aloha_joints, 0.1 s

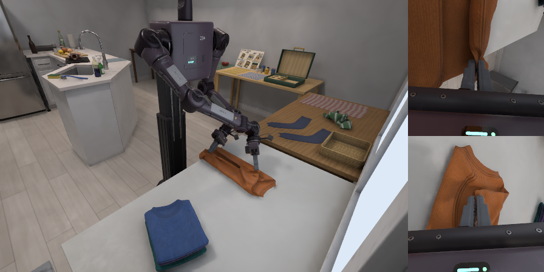R joints 41 -12 -87 40 1 -79 46, 547 28 52, 56 -47 -69, 26 -68 68, 3. L joints -19 -2 1 87 -73 -37 62, 274 -17 34, 0 -79 -62, 1 -62 79, 4. Torso joints 866. Base. Camera 902 -715 691, -60 61 -51, 70 71 2
[-0.329, -0.032, 0.010, 1.514, -1.278, -0.639, 1.085, 0.03, 0.718, -0.206, -1.519, 0.693, 0.020, -1.385, 0.808, 0.02, 0.866, 0.000, 0.000, 0.000]

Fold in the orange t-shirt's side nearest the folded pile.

[-0.329, -0.041, -0.002, 1.510, -1.261, -0.645, 1.076, 0.05, 0.716, -0.199, -1.521, 0.695, 0.021, -1.381, 0.809, 0.04, 0.866, 0.000, 0.000, 0.000]
